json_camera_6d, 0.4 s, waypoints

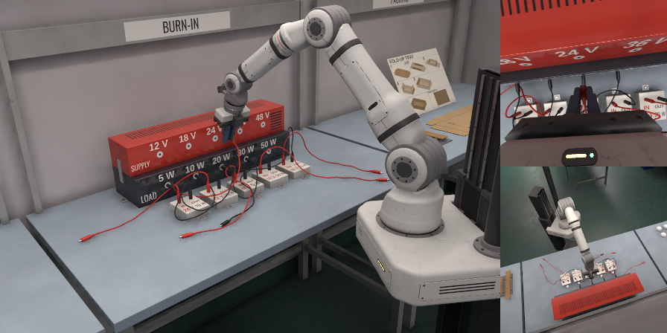R -76 -94 1624, -18 76 62, 80 -25 55, 11. Base. Camera 708, -4 -92 -39
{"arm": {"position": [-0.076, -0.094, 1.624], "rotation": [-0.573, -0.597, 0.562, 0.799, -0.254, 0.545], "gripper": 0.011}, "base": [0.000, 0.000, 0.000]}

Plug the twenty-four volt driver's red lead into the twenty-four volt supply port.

{"arm": {"position": [-0.094, -0.096, 1.647], "rotation": [-0.598, -0.601, 0.531, 0.777, -0.271, 0.568], "gripper": 0.000}, "base": [0.000, 0.000, 0.000]}
